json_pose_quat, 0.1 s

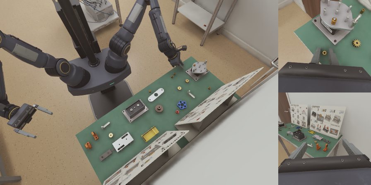R 406 -313 213, 68 71 -20, 73 -67 11, 110. L 294 552 19, 33 50 -80, 83 -55 0, 25. Base. Camera 777 53 890, -43 15 -89, 41 91 -4
{"right": {"position": [0.406, -0.313, 0.213], "rotation": [0.216, -0.694, -0.343, -0.595], "gripper": 0.110}, "left": {"position": [0.294, 0.552, 0.019], "rotation": [0.149, -0.836, -0.449, -0.280], "gripper": 0.025}, "base": [0.000, 0.000, 0.000]}

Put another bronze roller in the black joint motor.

{"left": {"gripper": 0.000}}
